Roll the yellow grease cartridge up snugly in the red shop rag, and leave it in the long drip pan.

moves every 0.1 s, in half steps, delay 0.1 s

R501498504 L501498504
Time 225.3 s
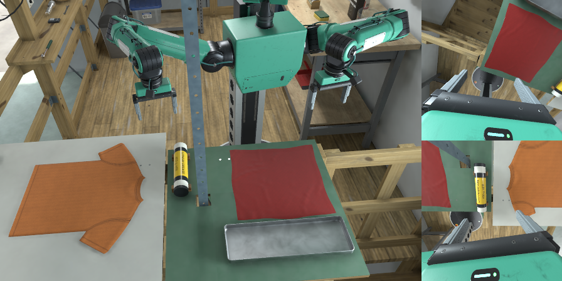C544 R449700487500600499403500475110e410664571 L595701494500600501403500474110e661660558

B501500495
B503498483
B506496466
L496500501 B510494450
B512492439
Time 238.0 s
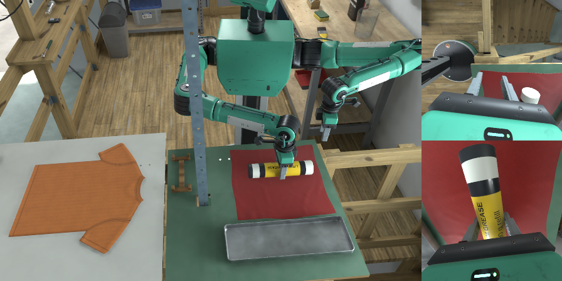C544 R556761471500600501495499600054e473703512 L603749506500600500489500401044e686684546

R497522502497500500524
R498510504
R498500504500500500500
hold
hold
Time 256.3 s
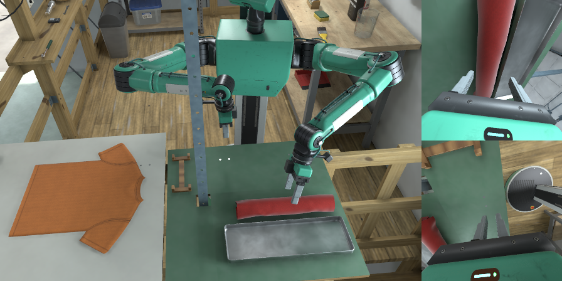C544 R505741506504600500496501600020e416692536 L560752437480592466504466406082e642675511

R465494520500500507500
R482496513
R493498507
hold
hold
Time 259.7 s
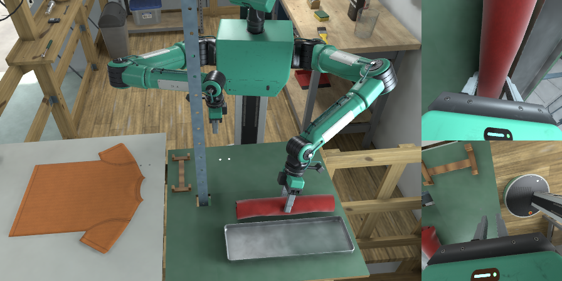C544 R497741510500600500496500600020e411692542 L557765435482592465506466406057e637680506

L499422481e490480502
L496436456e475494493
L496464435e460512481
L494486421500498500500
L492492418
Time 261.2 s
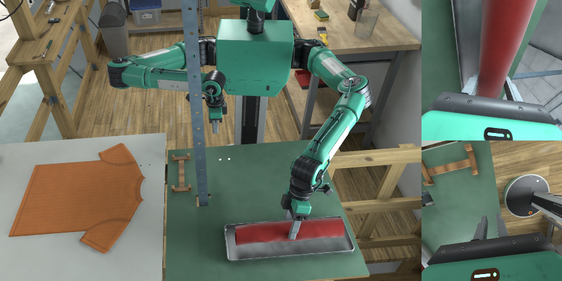C544 R497741510500600500496500600020e411692542 L554755403482592465506466406057e617691499

hold
L501510504e491508497
L501526504e489514495
L501534504e491522494
L502532503e490524492
L502524503e494524495
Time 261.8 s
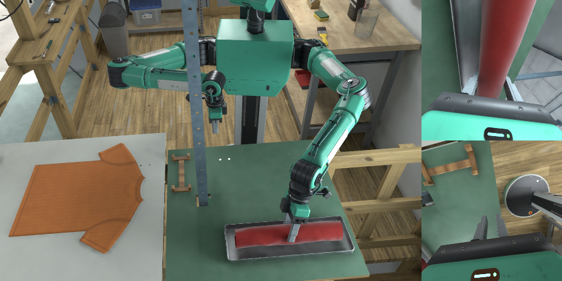C544 R497741510500600500496500600020e410692542 L554761404482592465506466406057e617693498

L500516503498500501521e492516496
L501508504
L502502503500500500500
L502500503
hold
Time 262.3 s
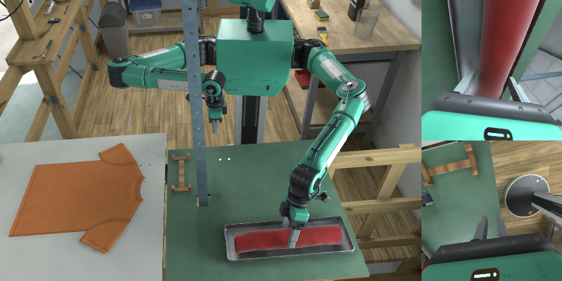C544 R497741510500600500496500600020e410692542 L554765403481592465507465406078e617695498

hold
hold
hold
L505478511
L511454519
L516430530
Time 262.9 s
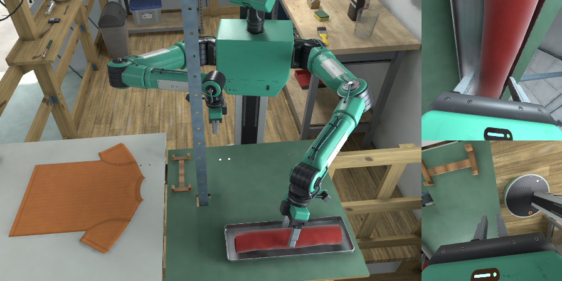C544 R497741510500600500496500600020e410692542 L555763405481592465507466406078e618694498

L522420538e534450518
L532420549
L538430559
L547446567
L552460571e571464538
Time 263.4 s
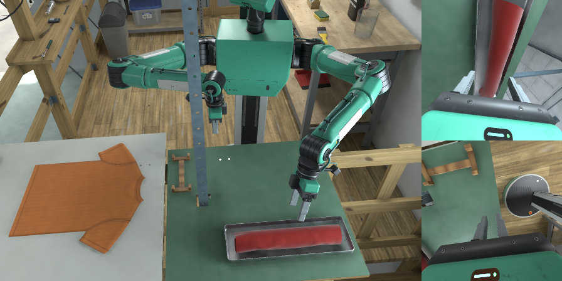C544 R497741510500600500496500600020e410692542 L562744416481592464507465407078e631680505

L551472567
L543478558
L534486545
L523490533
L513494518
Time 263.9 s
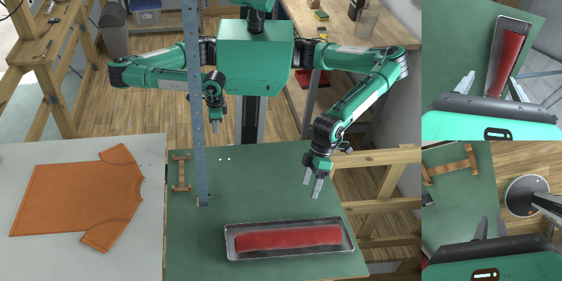C544 R497741510500600500496500600020e410692542 L573738431481592465507465406078e648673515

L503496508
hold
hold
hold
hold
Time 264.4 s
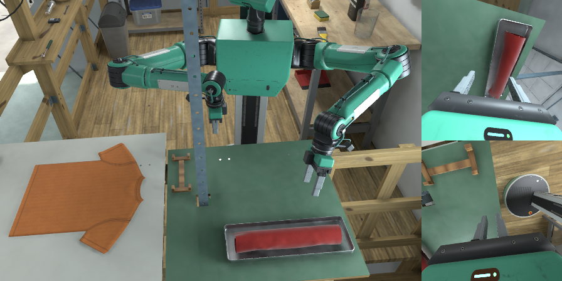C544 R497741510500600500496500600020e411692542 L574738432481592465507466406078e650673516

hold
hold
hold
hold
hold
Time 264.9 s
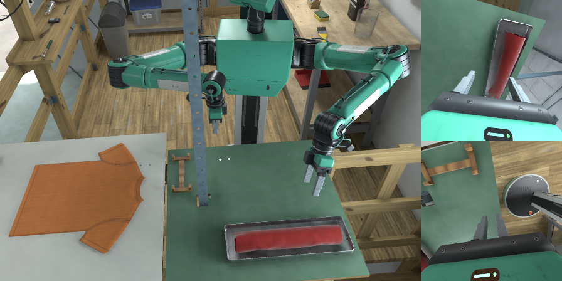C544 R497741510500600500496500600020e411692542 L574738432481592465507466406078e650673516

done
